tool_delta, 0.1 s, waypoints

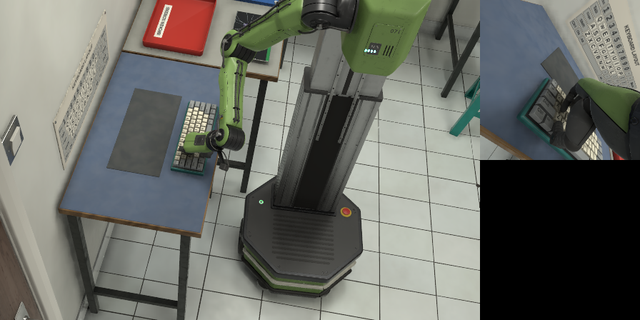R 13 1488 1165, 6 92 39, -99 0 16, 10, tips 18 28 107, 18 64 108, 6 43 67, -10 42 59. Base. Camera 1517, 8 79 61, 99 -10 0

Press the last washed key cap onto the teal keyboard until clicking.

R500500498500500500499t500501499i500500500m500500506r500499505
